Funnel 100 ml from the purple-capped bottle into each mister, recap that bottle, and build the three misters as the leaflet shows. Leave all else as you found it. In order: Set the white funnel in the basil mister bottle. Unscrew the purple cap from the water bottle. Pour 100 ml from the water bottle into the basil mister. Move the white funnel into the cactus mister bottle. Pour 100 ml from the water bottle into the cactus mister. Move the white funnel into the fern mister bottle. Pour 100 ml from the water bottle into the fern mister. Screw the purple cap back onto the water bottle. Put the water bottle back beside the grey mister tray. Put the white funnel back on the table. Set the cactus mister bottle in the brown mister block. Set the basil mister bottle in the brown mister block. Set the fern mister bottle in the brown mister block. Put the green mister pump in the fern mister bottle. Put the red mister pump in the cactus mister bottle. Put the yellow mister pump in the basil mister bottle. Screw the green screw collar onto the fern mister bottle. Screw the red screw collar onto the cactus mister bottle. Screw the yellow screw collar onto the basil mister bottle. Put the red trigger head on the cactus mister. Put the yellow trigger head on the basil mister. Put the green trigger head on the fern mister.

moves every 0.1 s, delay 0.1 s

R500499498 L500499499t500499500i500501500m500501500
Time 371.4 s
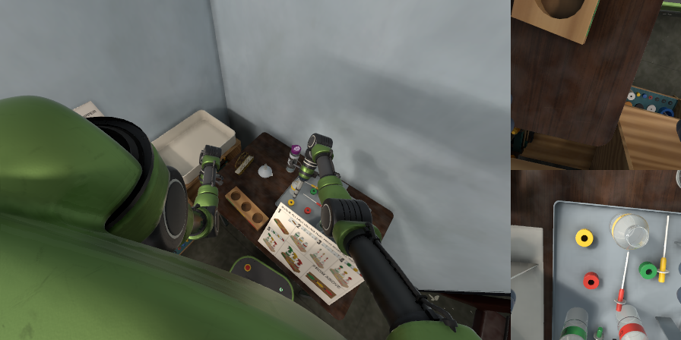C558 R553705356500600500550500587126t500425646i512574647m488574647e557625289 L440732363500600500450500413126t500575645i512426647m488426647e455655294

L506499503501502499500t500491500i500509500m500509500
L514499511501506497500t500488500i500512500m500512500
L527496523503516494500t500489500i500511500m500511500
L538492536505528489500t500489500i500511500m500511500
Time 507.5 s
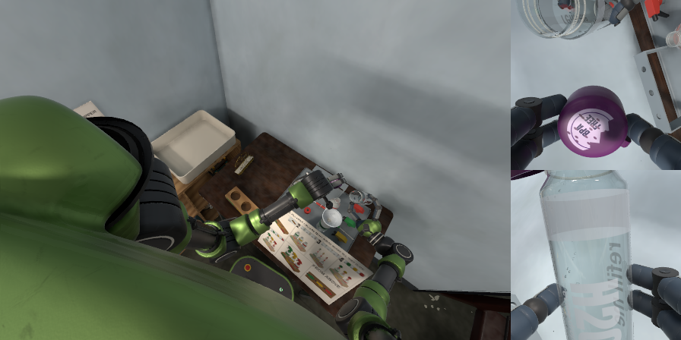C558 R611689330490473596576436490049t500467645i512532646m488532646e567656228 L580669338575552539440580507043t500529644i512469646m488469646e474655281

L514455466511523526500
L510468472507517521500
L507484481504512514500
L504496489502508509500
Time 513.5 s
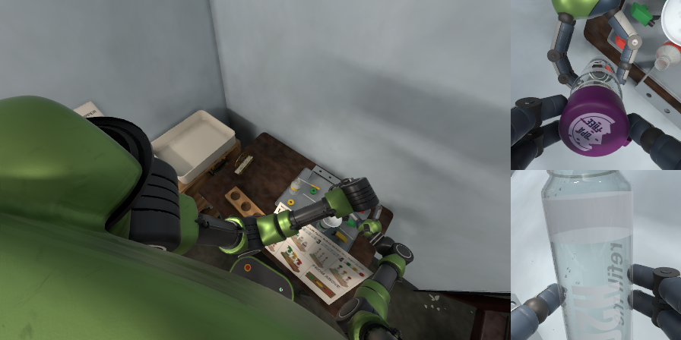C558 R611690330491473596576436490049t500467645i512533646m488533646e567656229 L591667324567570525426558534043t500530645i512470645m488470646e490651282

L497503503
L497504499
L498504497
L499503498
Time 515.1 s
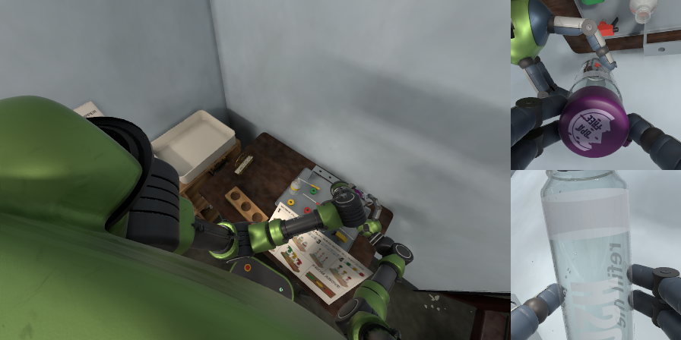C558 R611689330490473596576436489049t500467645i512533646m488533646e566656229 L592669325566571523462506592043t500530645i512470646m488470646e482654279

L498499501546550517500
L498499501546549517500
L498498500545548516500
L498499500543545515500
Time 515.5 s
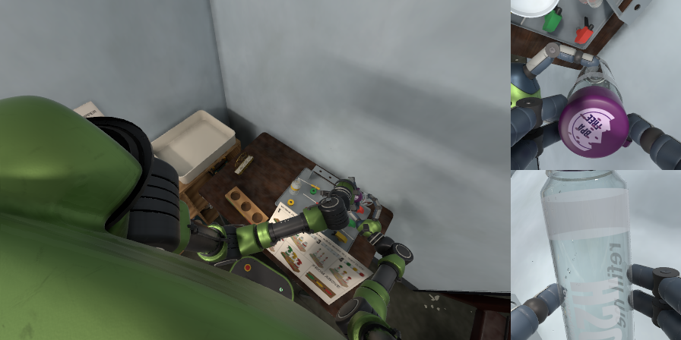C558 R611689330490473596576435489049t500467645i512533646m488533646e566656229 L593669325564573523524453585043t500530645i512470646m488470646e471656277

L498498500538540513500
L498498501532534510500
L499498501524526507500
L499498501516518505500t500480494i500516496m500518494
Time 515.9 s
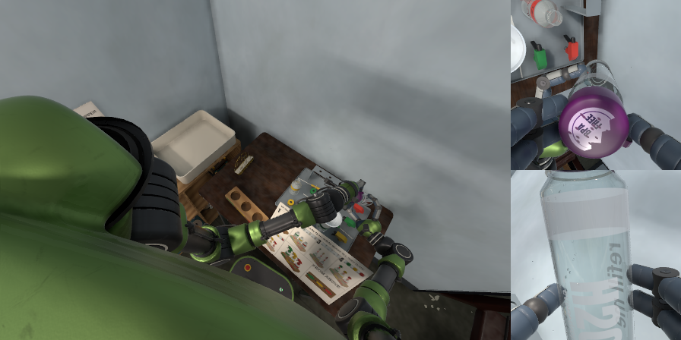C558 R611689330490473596576435489049t500467645i512533646m488533646e566656229 L593669325563573524559434547043t500530645i512470646m488470646e467657276

L498498501509510502500t500493499i500506499m500506499
L498498500505505501500t500501500i500499500m500499500
Lt500502500i500498500m500498500
Lt500503500i500497500m500497500
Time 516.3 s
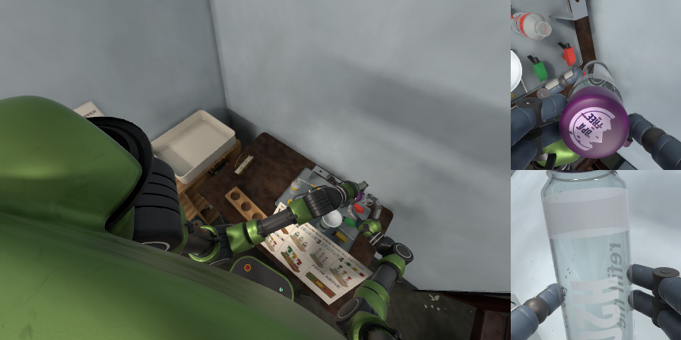C558 R611689330490473596576435489049t500467645i512533646m488533646e566656228 L593669326564573525564432536047t500533645i512468646m488469646e466657276

L498499500500500500500t500503500i500496500m500496500
L498499500499499500500t500512500i500488500m500487500
L498499500497497499500m500487500
L499499499493493497500i500492500m500491500
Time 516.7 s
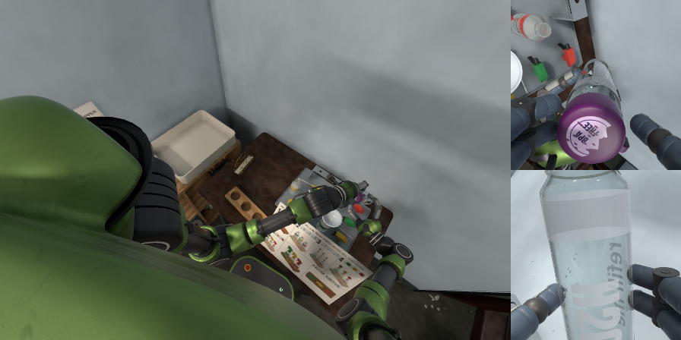C558 R611689330490473596576436490049t500467645i512533646m488533646e566656229 L592669326564573525563432537066t500542645i512459647m488458646e466657276

L499499498487486495500t500503500m500497500
L498500498480479493500
L498500499473470490500m500501500
L498499500467462486500
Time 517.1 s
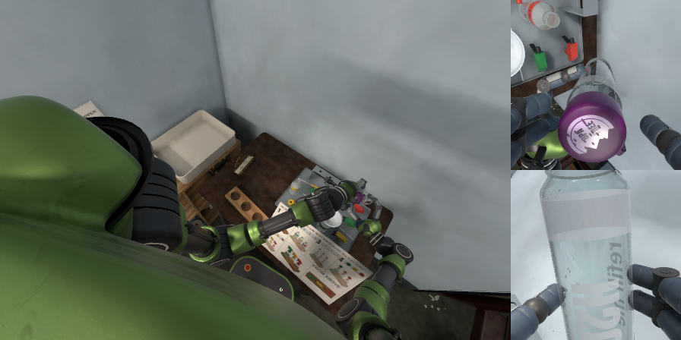C558 R611689330490473596576436490049t500467645i512533646m488533646e567656229 L592669325564574523554436555072t500545645i512456646m488455646e466657276

L499498500462456484500
L498497501458452482500
L498498500456450482500
L498499500456450482500
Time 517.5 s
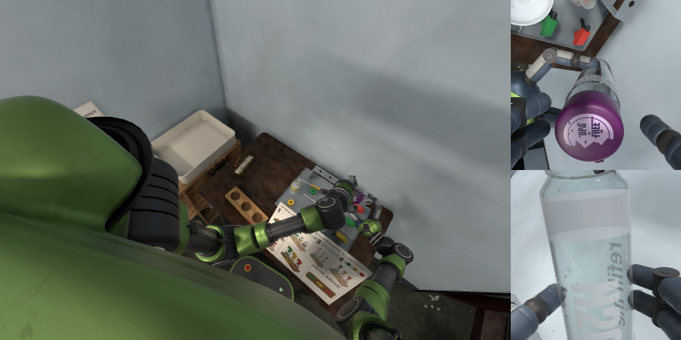C558 R611689330490473596576436490049t500467645i512533646m488533646e566656229 L592669326566572523502468595072t500545645i512456646m488456646e473656277

L499499499456450483500
L499499498458453484500t500495500i500504500m500505500
L499499498467462489500i500505500
L499499499478473494500t500495500i500505500m500505500
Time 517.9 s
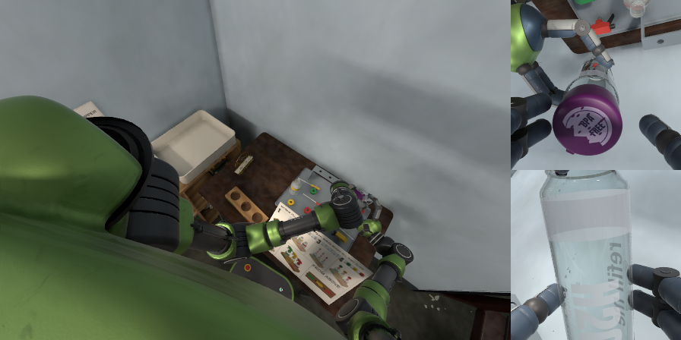C558 R611689330490473596576436490049t500467645i512533646m488533646e566656229 L592669325567570524453515587066t500541645i512459646m488459646e482654278

L499499500488485498500t500495500i500505500m500505500
Lt500495500i500505500m500505500
Lt500495500i500505500m500505500
L499499500t500495500i500505500m500505500
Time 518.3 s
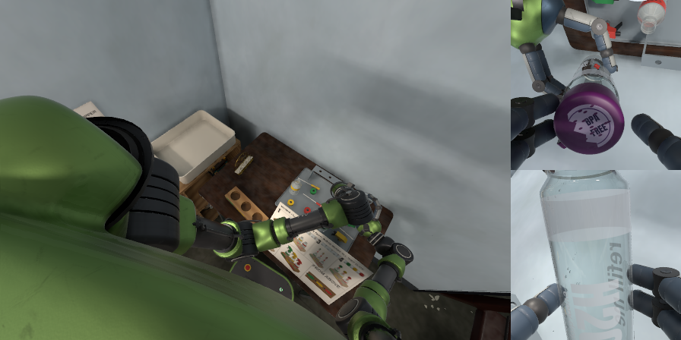C558 R611689330490473596576436490049t500467645i512533646m488533646e566656229 L592669325565572525442525578055t500536645i512464646m488464646e486652279

Lt500495500i500505500m500505500
Lt500495500i500500501m500505500
L499500500501500500500t500495500i500499500m500504500
L499500500502501500500t500495500m500499500
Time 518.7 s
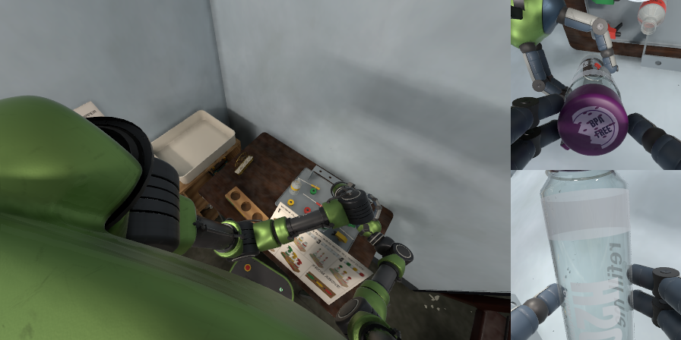C558 R611689330490473596576436490049t500467645i512533646m488533646e566656229 L592669325565572525442525578047t500531645i512466647m488468646e486652279

L499500499506506502500t500495499i500506499m500504499
L499499499512513504500t500486496i500514497m500514497
L499499499522525508500t500477491i500523494m500523494
L498499500529532511500t500475490i500523494m500524494
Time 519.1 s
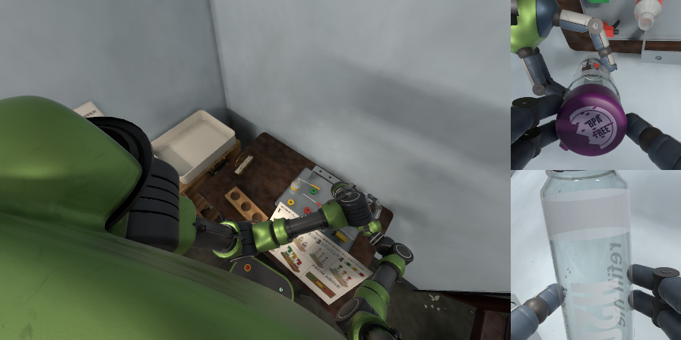C558 R611689330490473596576436489049t500467645i512533646m488533646e566656229 L593669325565571526448517584044t500528645i512467646m488468646e485653279

L498499500525527510500t500474490i500523494m500524494
L498499500516517506500
Lt500475491i500524494
hold
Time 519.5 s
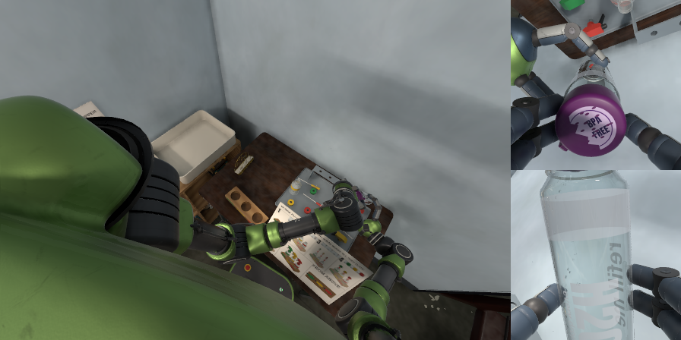C558 R611689330490473596576436489049t500467645i512533646m488533646e566656229 L593669325565572525473491596042t500527644i512467646m488469646e480654278

hold
L498500499501500500500
hold
hold
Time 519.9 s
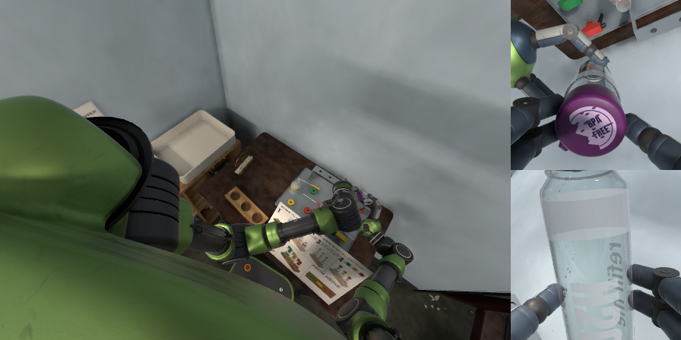C558 R611689330490473596576436489049t500467645i512533646m488533646e566656229 L593669325565572525474490596042t500527644i512467646m488469646e479655277

L498499500514514505500
L498499500527529510500
L498499500537541514500
L498499500542545516500
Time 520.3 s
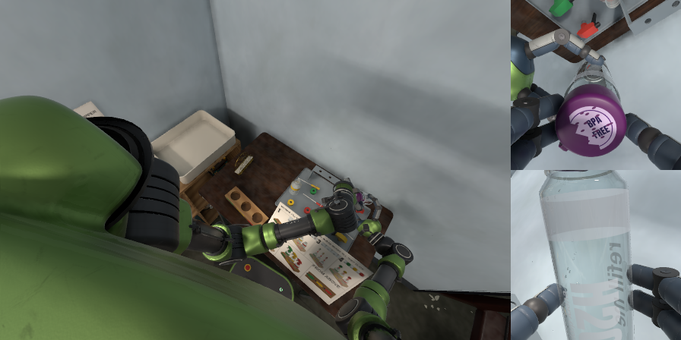C558 R611689330490473596576435489049t500467645i512533646m488533646e566656229 L593669325565572525491474596042t500527644i512467646m488469646e477655277

L498499500542546516500
L498500499541544515500
L498500500536539513500
L498499500531533510500
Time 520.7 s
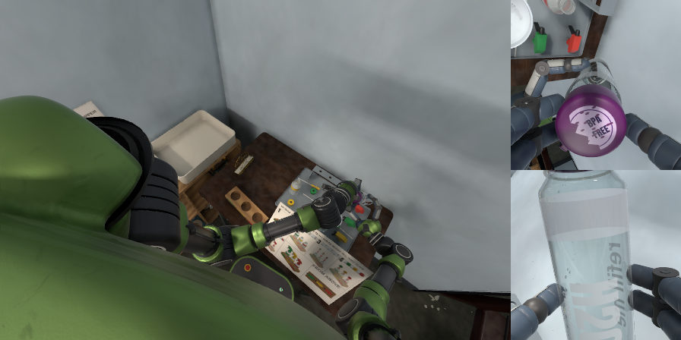C558 R611690330490473596575435489049t500467645i512532646m488533646e566656228 L593669325564573525542440569042t500528644i512468647m488469646e469657276

L498499501523524507500
L499498501516517504500t500481494i500517496m500518496
Lt500493498i500506499m500506499
Lt500501500i500499500m500499500
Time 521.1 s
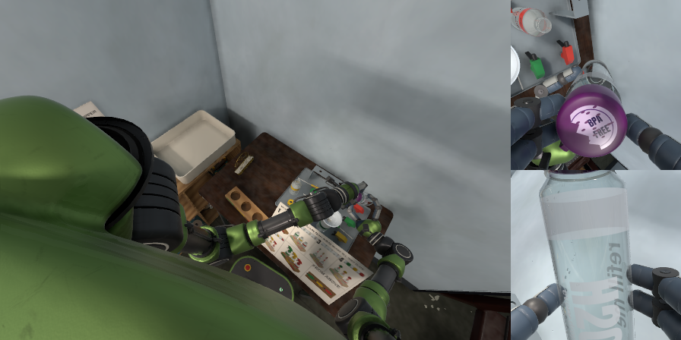C558 R611689330490473596575435489049t500467645i512533646m488533646e566656228 L593669325565572525562431538043t500529644i512468647m488469646e466657276

L498499499t500502500i500498500m500498500
Lt500502500i500496500m500496500
L498499499t500503500i500496500m500496500
L498499499500499500500t500514500i500489500m500488500
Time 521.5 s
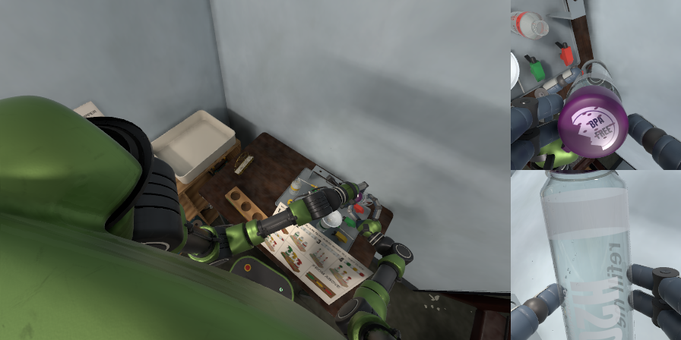C558 R611689330490473596576435489049t500467645i512533646m488533646e566656229 L593669325565572525562431536050t500532645i512465647m488466646e465657276

L498498499498497499500t500514501i500491500
L499499499494493498500t500510501i500494500m500493500
L499499499488487495500
L499500499481480493500
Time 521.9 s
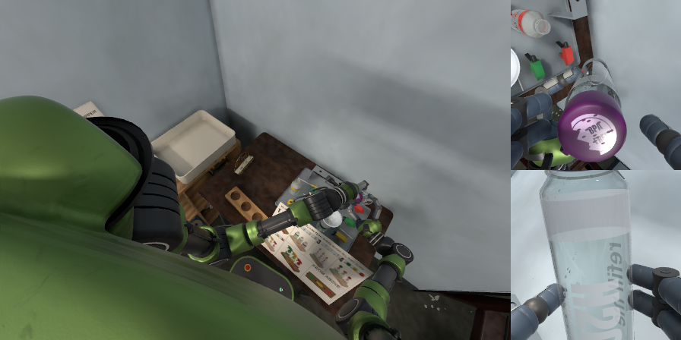C558 R611689330490473596576436490049t500467645i512533646m488533646e567656229 L593669325565572525559432543072t500545646i512457647m488457646e466657276

L499499500473471489500
L499498500467463486500
L499497501462456484500
L499497501459452483500
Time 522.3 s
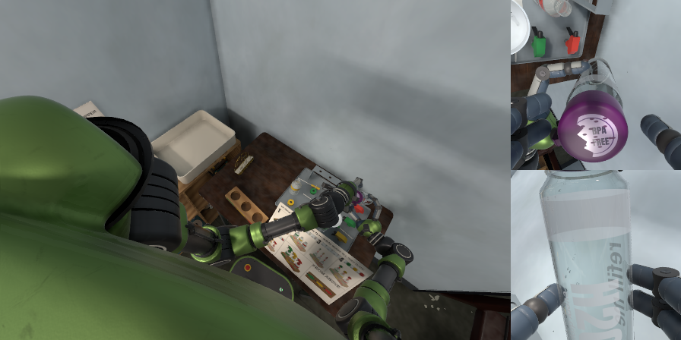C558 R611689330490473596576436490049t500467645i512533646m488533646e567656229 L593670325565572524535443574072t500545646i512457647m488457646e468657276

L499498501457451483500
L499498500456450483500
L498498499456451483500
L499498498458453484500t500496500m500504500
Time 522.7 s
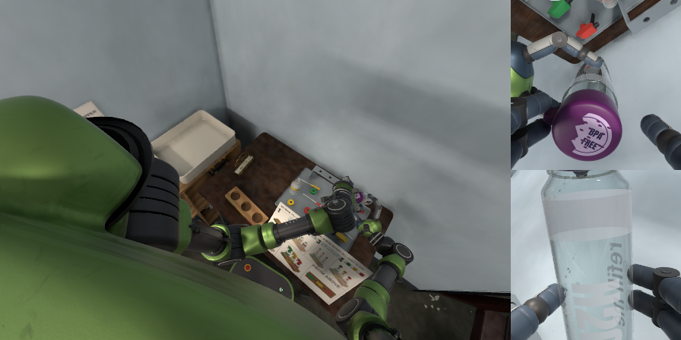C558 R611689330490473596576436490049t500467645i512533646m488533646e566656229 L593669326566571525474490596072t500545646i512456647m488456646e479655277

R498499499500500499500t500528491i500477494 L498499499465461487500t500495500m500505500
L498499499473470490500t500495500m500505500
L498500499483482494500t500495500m500505500
Lt500495500m500505500
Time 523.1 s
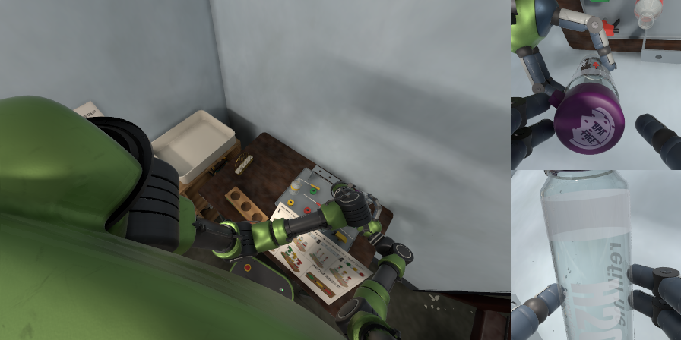C558 R611689330490473596576435490049t500467645i512533646m488533646e566656229 L592669325566571526444523580065t500541646i512456647m488461646e485653279

Lt500495500m500505500
Lt500495500m500505500
L499499500t500495500m500505500
Lt500495500m500505500
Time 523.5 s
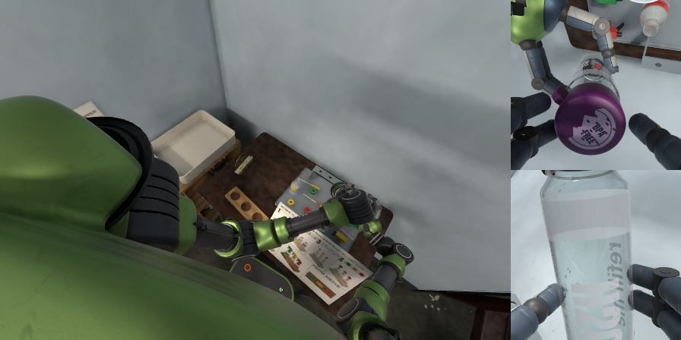C558 R611689330490473596576435490049t500467645i512533646m488533646e566656228 L592669325565571526440528575057t500535646i512456647m488466646e486652279

Lt500495500m500501500
L499499500501501501500t500495500m500499500
L499499500506506503500t500499500m500501500
L499499500512513505500t500491497i500508499m500510498
